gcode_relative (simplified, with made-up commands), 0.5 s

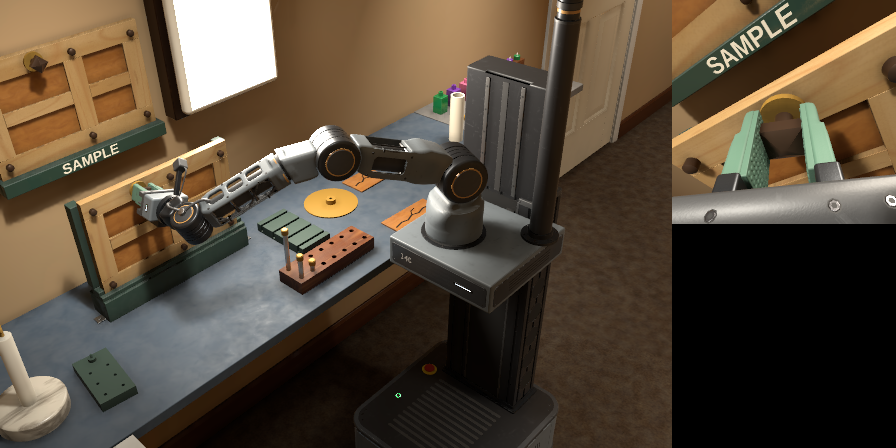R 607 -471 1119, -1 -100 1, -93 0 -36, 27. Base. Camera 1268 874 1964, -57 -61 -56, -71 70 -5

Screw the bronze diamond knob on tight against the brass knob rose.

G91 G1 X0.0 Y0.0 Z0.0 A0.0 B0.0 C0.0 S46.3
